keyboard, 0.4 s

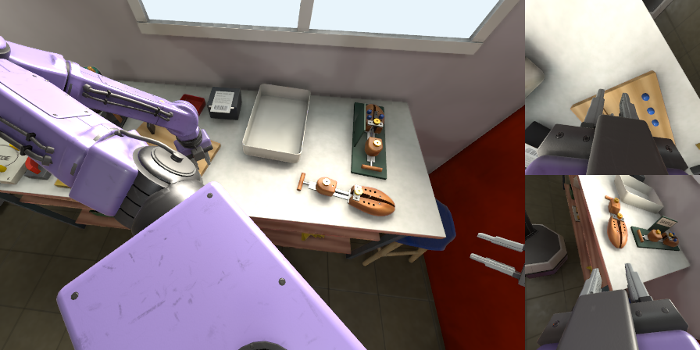R 546 567 104, -61 56 56, 25 -54 81, 45. L -203 623 388, 0 100 0, -86 -1 -50, 30. Base. Head 48 61. Camera 702, 0 88 48, 100 0 0

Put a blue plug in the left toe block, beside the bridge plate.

B 0 0 1.1
